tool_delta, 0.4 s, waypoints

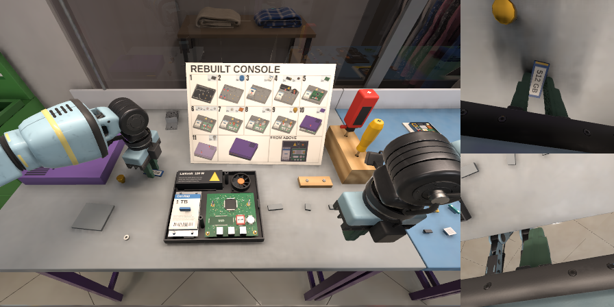R 239 410 160, 0 100 0, 100 0 2, 0. L -240 509 395, 0 100 0, 20 0 98, 21. Base. Head 0 47. Camera 522, 0 74 68, 100 0 0

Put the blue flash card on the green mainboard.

R500500500500500500502 L475488442500500497489 B500500500
